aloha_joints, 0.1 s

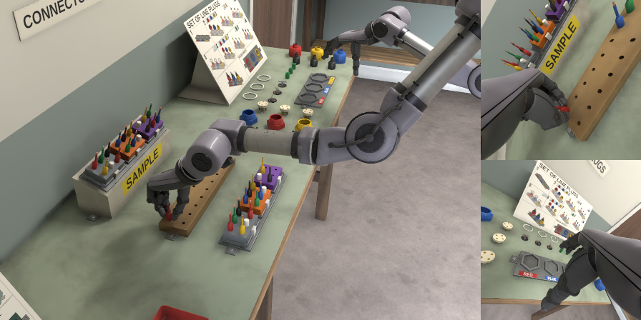R joints 0 -10 110 -11 -60 2, 514 -233 142, 23 0 -97, 97 -10 23, 96, tips 15 -12 123, 26 105 124, 5 106 125, -16 106 122, -40 102 103. L joints 21 29 61 30 -45 -24, 559 551 43, 2 21 -98, -100 9 0, 12, tips 15 -32 124, 22 -60 125, 5 -59 125, -11 -40 66, -27 -38 59. Torso joints 547. Base. Camera -78 1185 786, 47 -68 -56, -82 -57 0
[0.358, 0.500, 1.056, 0.518, -0.793, -0.421, 0.13, 0.015, -0.032, 0.124, 0.022, -0.060, 0.125, 0.005, -0.059, 0.125, -0.011, -0.040, 0.066, -0.027, -0.038, 0.059, 0.001, -0.179, 1.921, -0.198, -1.040, 0.040, 1.00, 0.015, -0.012, 0.123, 0.026, 0.105, 0.124, 0.005, 0.106, 0.125, -0.016, 0.106, 0.122, -0.040, 0.102, 0.103, 0.547, 0.000, 0.000, 0.000]

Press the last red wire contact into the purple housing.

[0.358, 0.501, 1.057, 0.518, -0.793, -0.421, 0.07, 0.015, -0.035, 0.124, 0.022, -0.057, 0.125, 0.005, -0.054, 0.125, -0.011, -0.040, 0.066, -0.027, -0.038, 0.059, 0.000, -0.179, 1.921, -0.198, -1.040, 0.040, 1.00, 0.015, -0.012, 0.123, 0.026, 0.105, 0.124, 0.005, 0.106, 0.125, -0.016, 0.106, 0.122, -0.040, 0.102, 0.103, 0.547, 0.000, 0.000, 0.000]
